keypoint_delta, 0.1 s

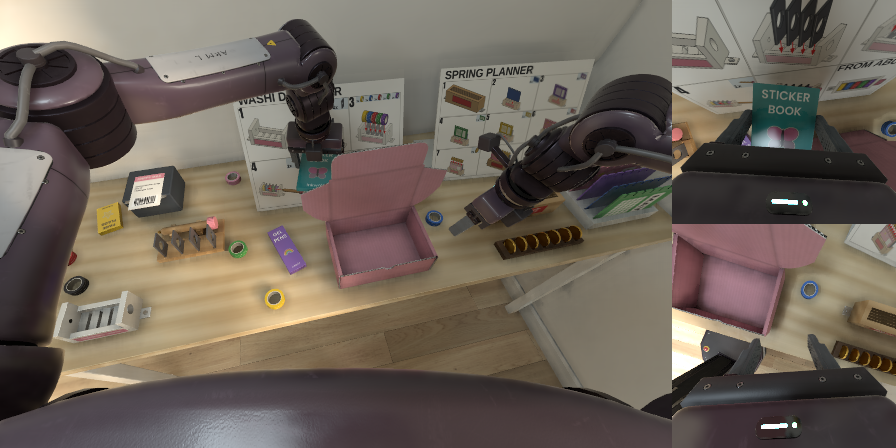R 266 462 317, -14 97 20, 83 0 56, 67. L -43 478 495, 1 97 24, 100 0 -5, 89. Base. Head 0 56. Camera 639, 0 83 56, 100 0 0

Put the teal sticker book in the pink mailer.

R500500500 L500500500491500501508500500 B496497499 E501500
